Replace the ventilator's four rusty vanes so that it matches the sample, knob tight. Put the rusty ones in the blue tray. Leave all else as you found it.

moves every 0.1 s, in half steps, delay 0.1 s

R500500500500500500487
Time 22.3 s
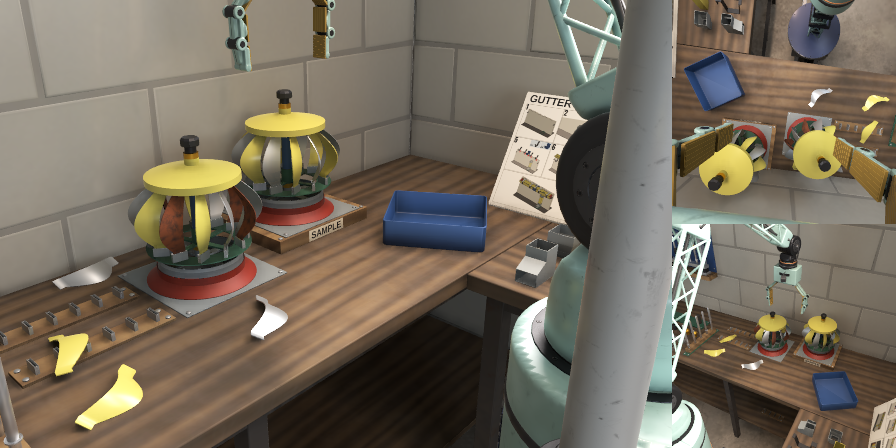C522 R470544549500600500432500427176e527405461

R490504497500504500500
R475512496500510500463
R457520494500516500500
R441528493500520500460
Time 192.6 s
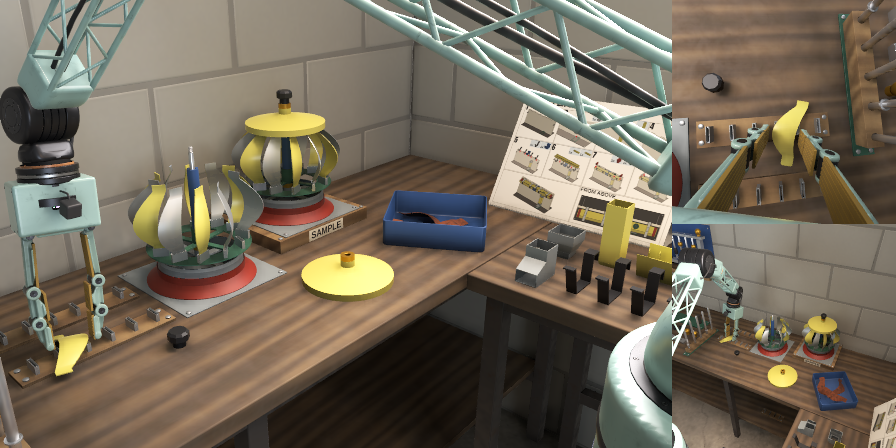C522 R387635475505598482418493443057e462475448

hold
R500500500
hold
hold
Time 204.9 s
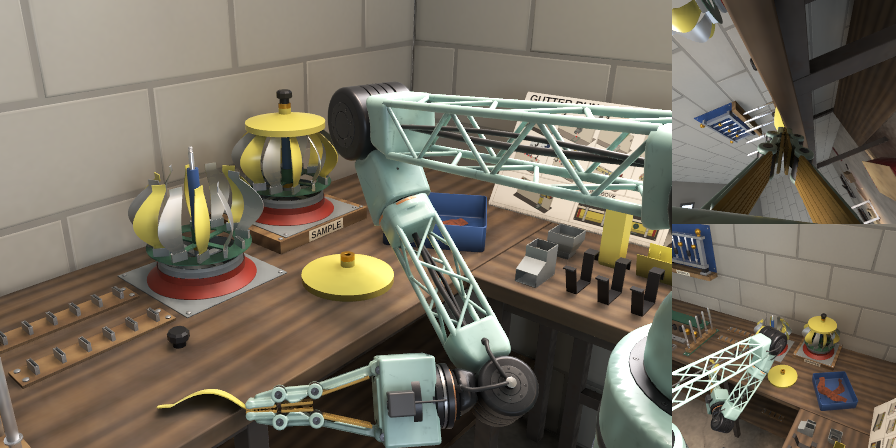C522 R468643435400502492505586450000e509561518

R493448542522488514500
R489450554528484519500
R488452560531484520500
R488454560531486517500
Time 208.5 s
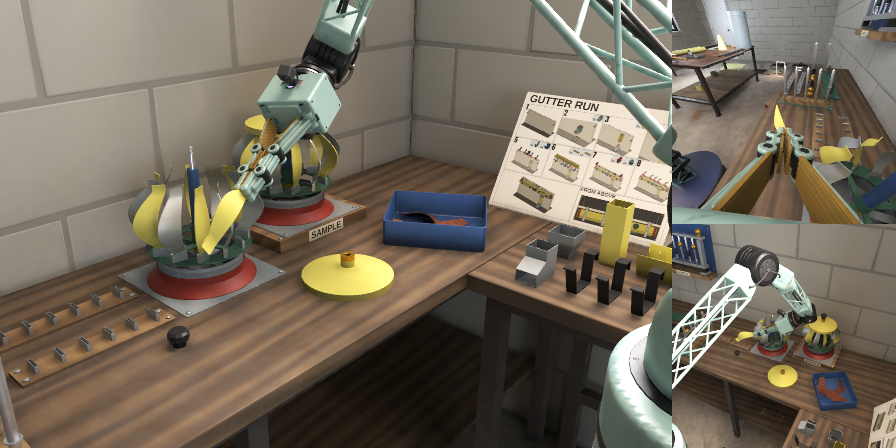C522 R457588511462555426415511552000e527458499

R500486524532476504500
R503486525532476504500
R503488525531476505500
R502486523529474504500
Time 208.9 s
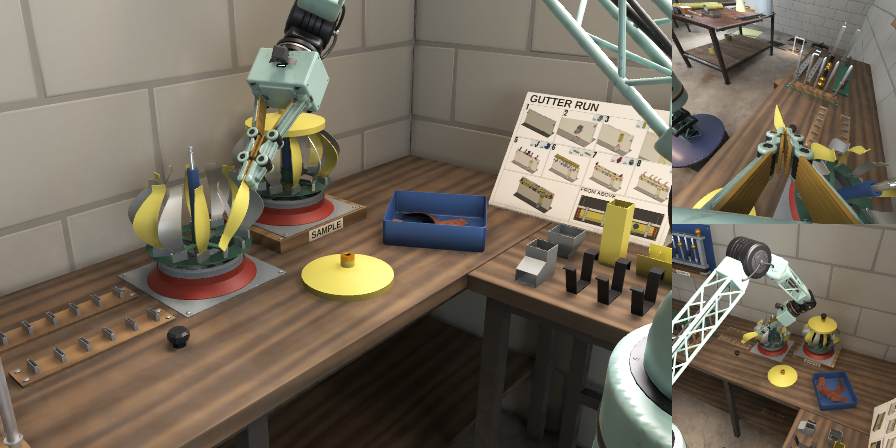C522 R457585516472569434407497537000e526451492

R502486523529474504500
R503488522531474503500
R505488521531472503500
R504488519529472504500
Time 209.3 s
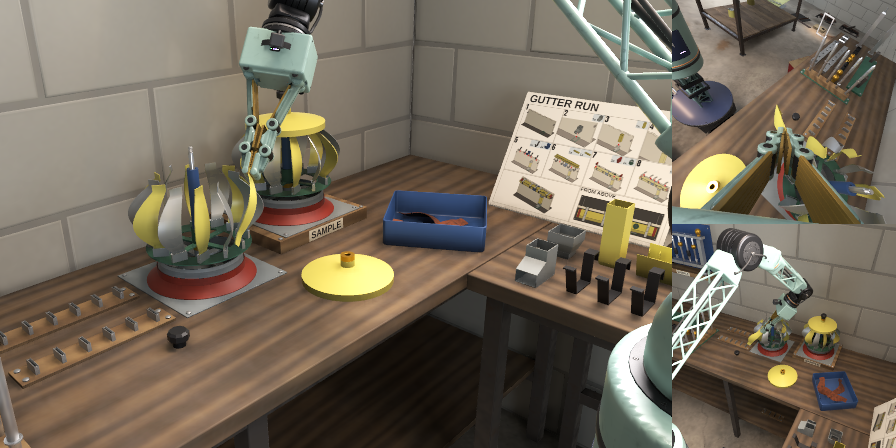C522 R458582521480581445402488517000e524444485

R505488521528472502500
R507490520528472502500
R505490518528472502500
R507490520529470499500
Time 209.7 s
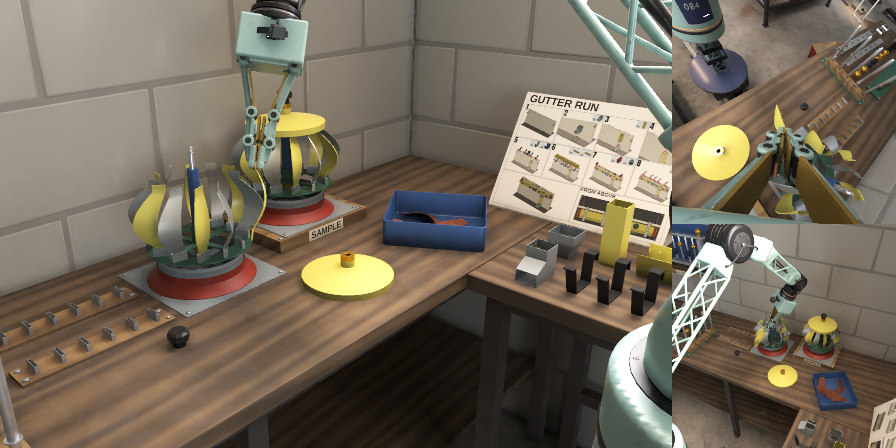C522 R459579525488590459401484494000e523438478

R507490520529470499500
R507490517526470499500
R509492516526470499500
R507490517526470499500
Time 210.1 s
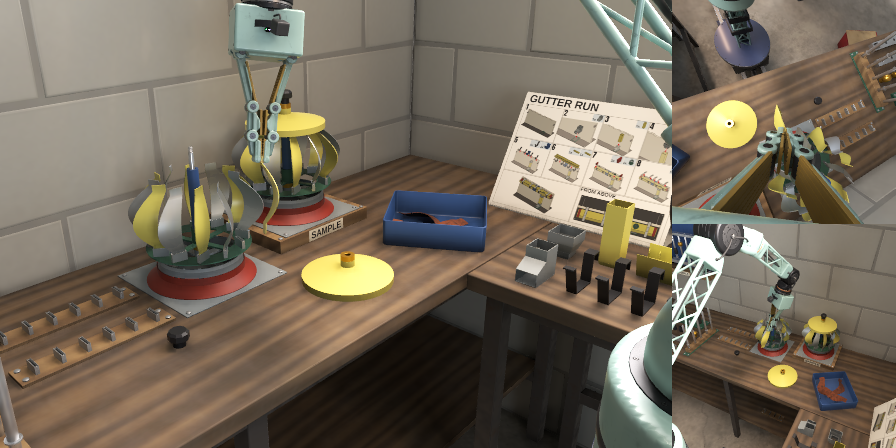C522 R461578529495597475406487470000e523431470

R506492515525470497500
R500492517525472497500
R493498517523474498500
R468508517516480499500
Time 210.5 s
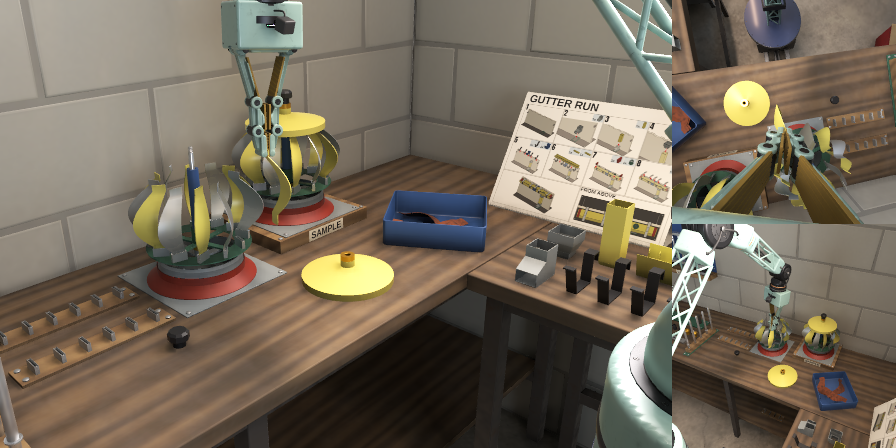C522 R462576533499600491414495449000e523426463

R442518519512488499500
R420530522
R412532520503498500500
R434534514
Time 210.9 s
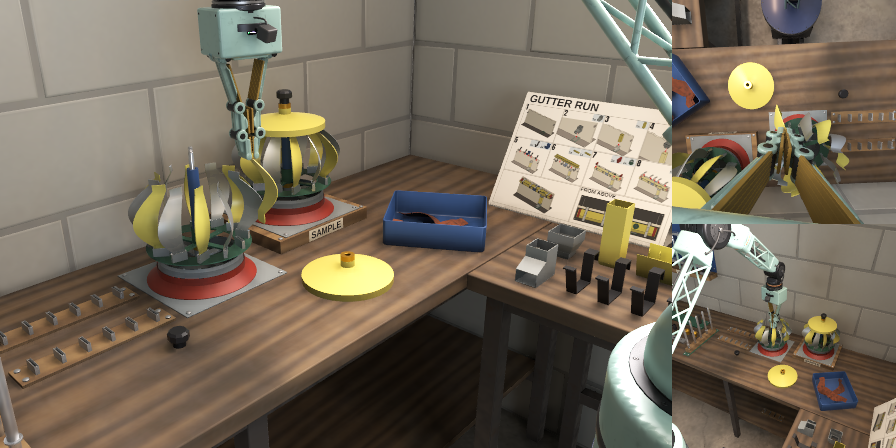C522 R454578537501600499420500440000e515430463

R466532507
R491520501
hold
hold
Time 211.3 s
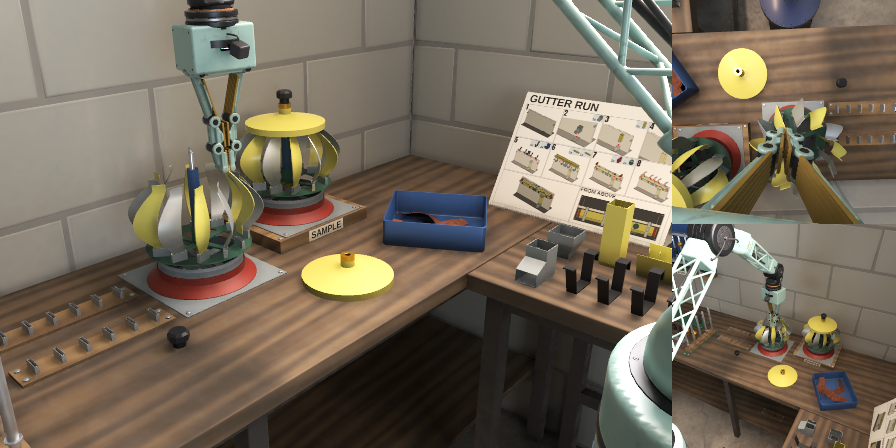C522 R442585539501600500420501440000e509437466

hold
hold
R500506500
R500512497500502500500
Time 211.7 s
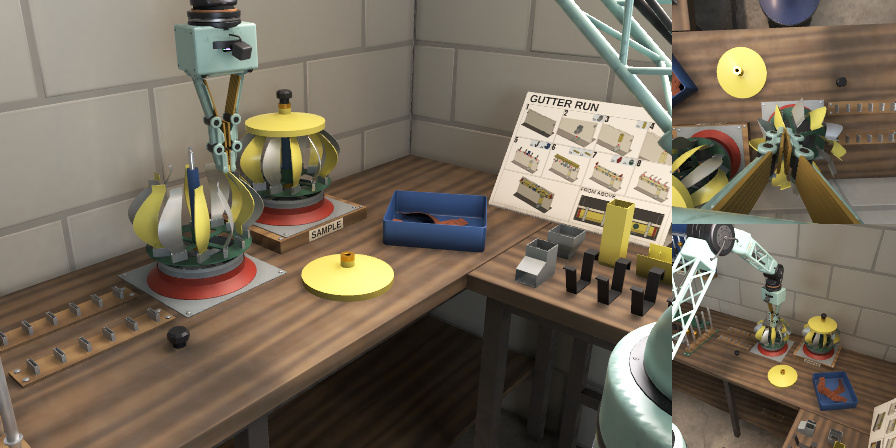C522 R442585539500600500420500440000e509436465

R500516497
R500514500
R500510503
R500504500
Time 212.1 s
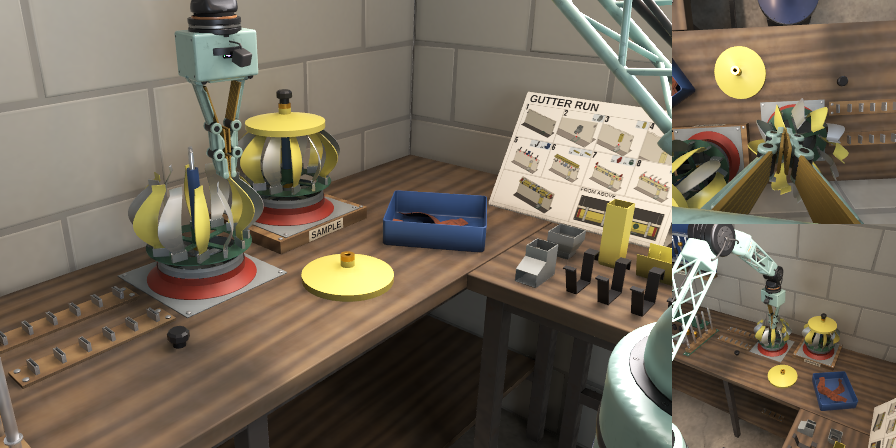C522 R442588539500600500420500440000e508437466

hold
hold
R501506502
R505512504497500502500
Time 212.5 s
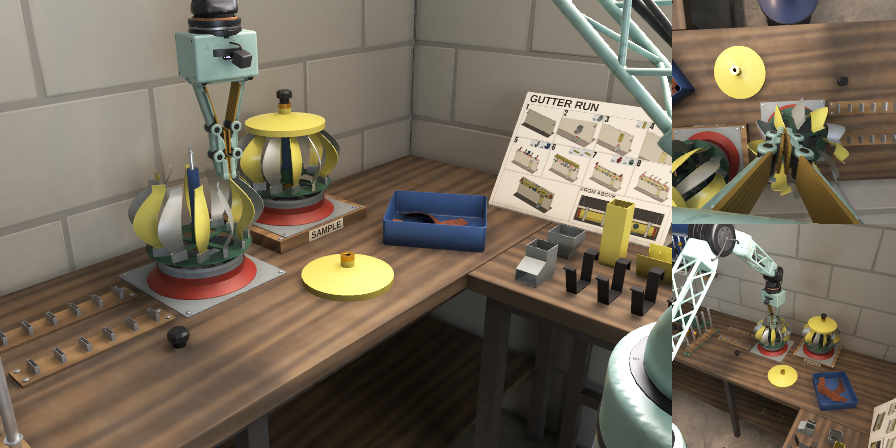C522 R442588539500600500420500440000e508437466

R505516504
R505514504496500505500
hold
R501502502500500500510
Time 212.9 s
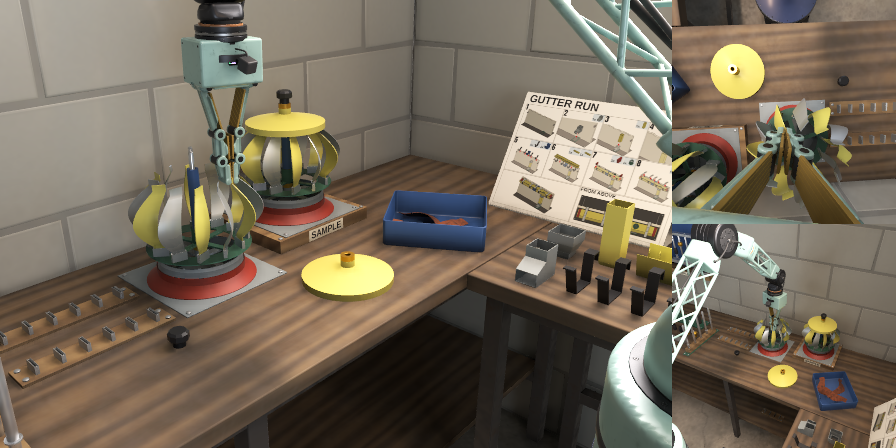C522 R443591539497600498420497440000e509439468

R500500500500500500508
hold
hold
hold
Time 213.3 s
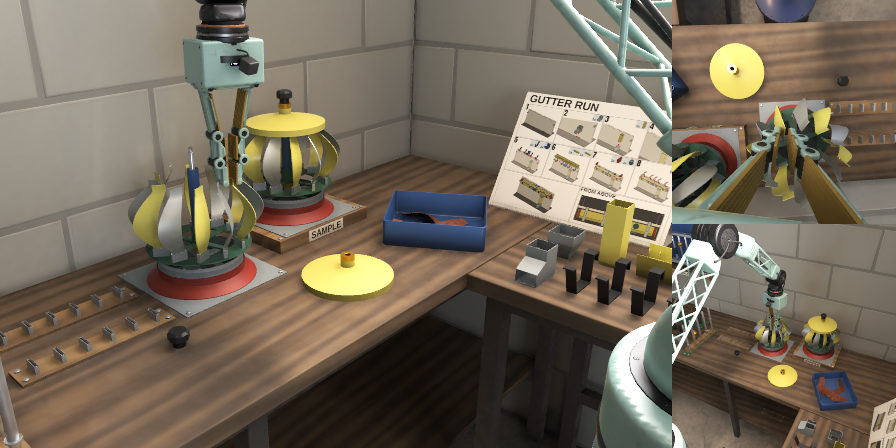C522 R443591540497600498420496440014e509439469

hold
hold
R500484500
R501468504500502500518
R508458519500522500500
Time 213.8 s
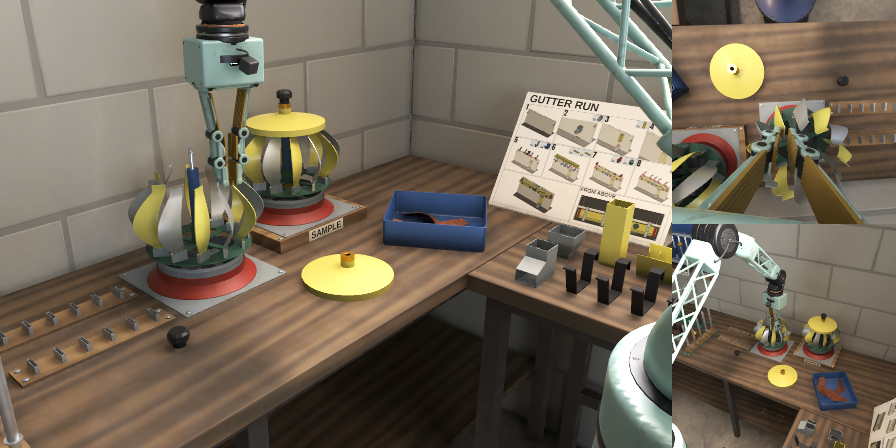C522 R443590540497600498420497440014e510438468

R515464536499542498540
R519474548499558498540
R517484549499564498540
R515494546499568498537
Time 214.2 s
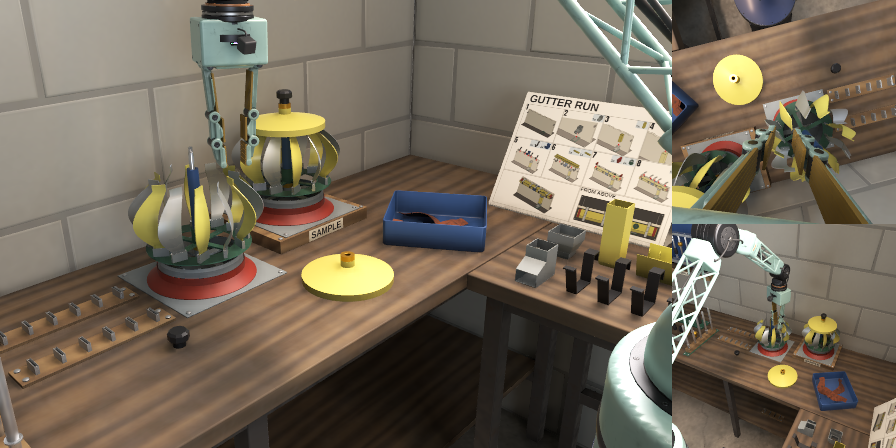C522 R446582546497600498407497463041e513437469

R512500541500568497540
R509502533502568499531
R500502524502568499539
R496504515502568499500
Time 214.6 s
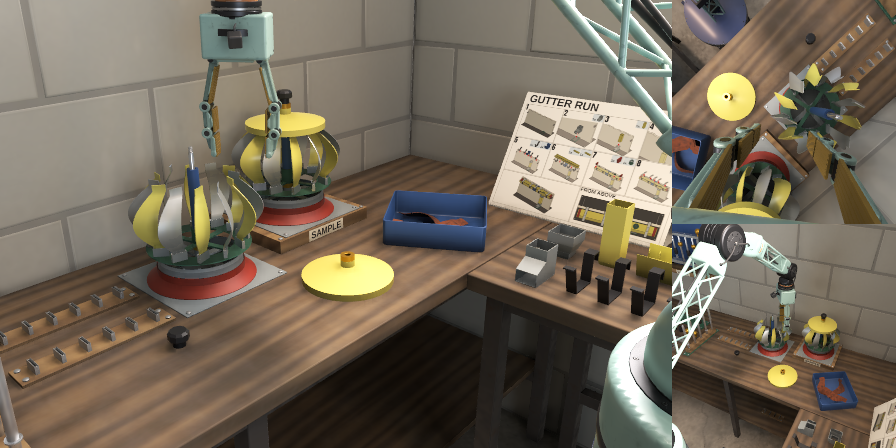C522 R448582554498600499401498512098e514440474

R490510507502566499533
R483512497502566499500
R478514489500566500532
R471520479499568498500
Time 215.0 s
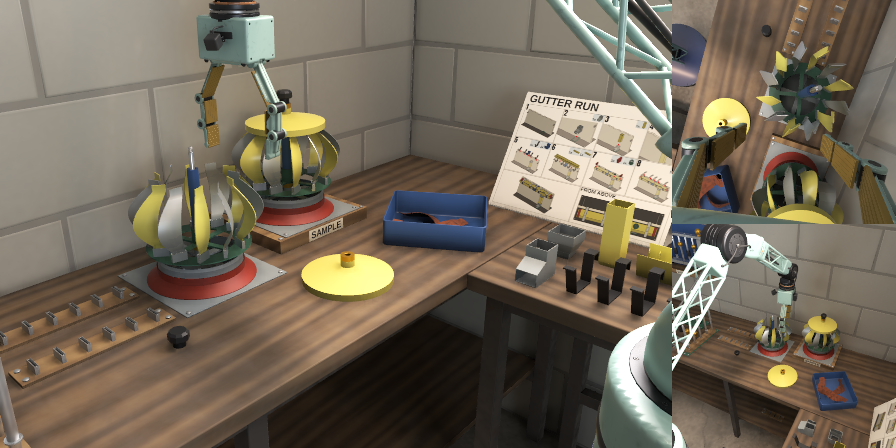C522 R447583556498600500419499558146e512442475

R469522473500568497517
R465524468502566499500
R464522462500564500503
R467520467500554500500
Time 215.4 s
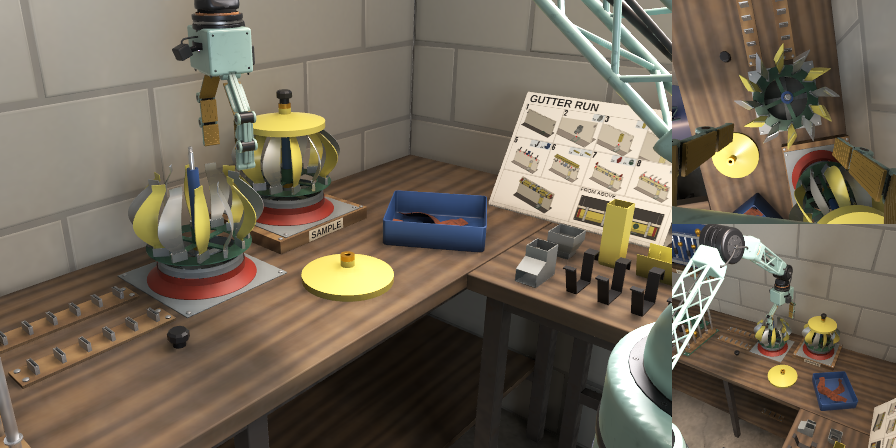C522 R440588551500600500456500590174e507444473

R473516472500542500500
R486508483500524500500
hold
hold
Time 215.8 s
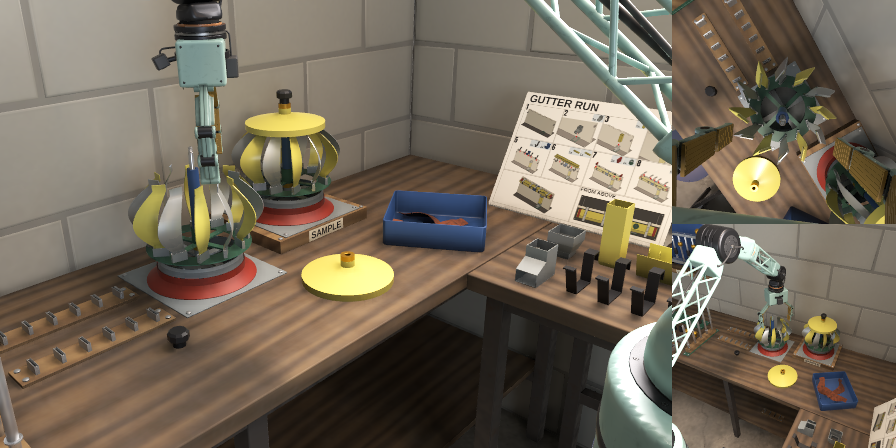C522 R435591545501600501487499599175e503445471

hold
R500510500
R500520500
R500526500
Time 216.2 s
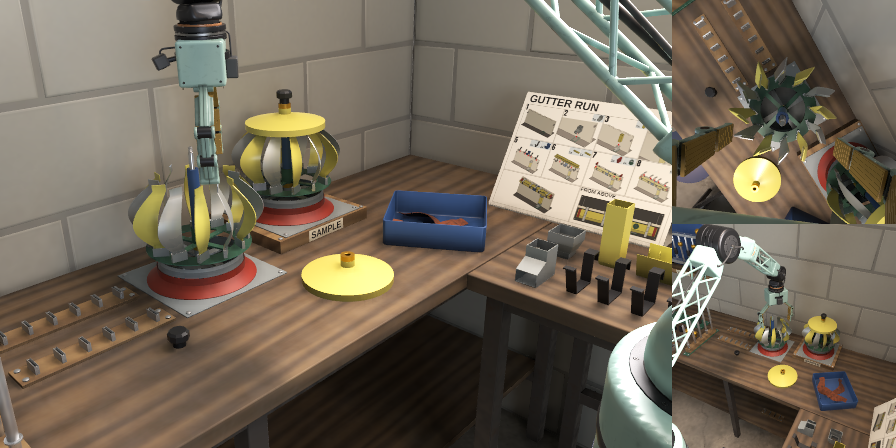C522 R435591545500600500487500599175e503446471

R500518503500494500500
R495508511500468500500
R488502518500436500500
R483502521498420501500
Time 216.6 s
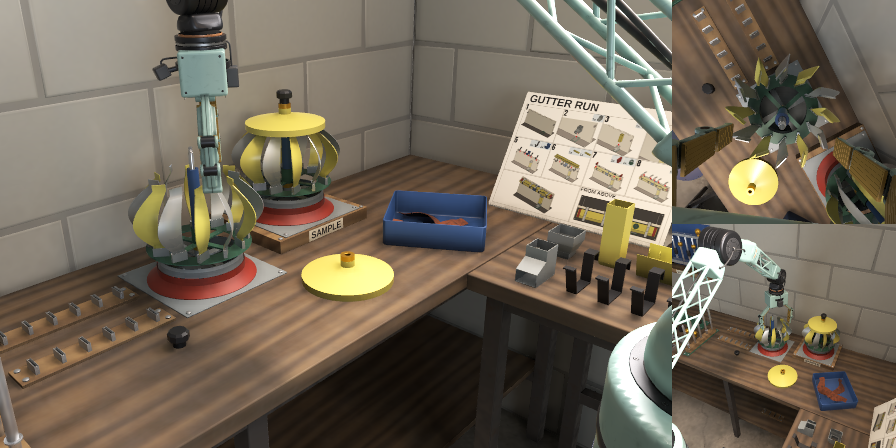C522 R435595546500600500477500597175e502448472

R482502520498418501500
R480502517501418502500
R476498512501418502500
R474498508501420502500
